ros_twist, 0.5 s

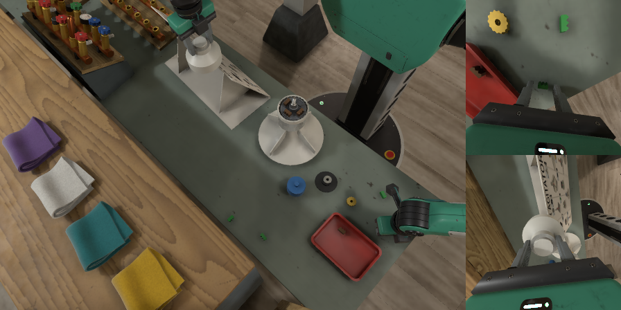R 446 -311 363, -1 1 -100, -100 8 1, 51. L 383 373 24, -1 -1 -100, -75 67 0, 42. Camera 757 266 1076, -19 -35 -92, -72 68 -11

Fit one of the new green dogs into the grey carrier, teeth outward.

right_twist: {linear: {x: 0.000, y: 0.000, z: 0.000}, angular: {x: 0.00, y: 0.00, z: 0.00}}
right_gripper: {position: 0.041}
left_twist: {linear: {x: -0.001, y: -0.001, z: -0.006}, angular: {x: 0.00, y: 0.00, z: 0.00}}
left_gripper: {position: 0.002}
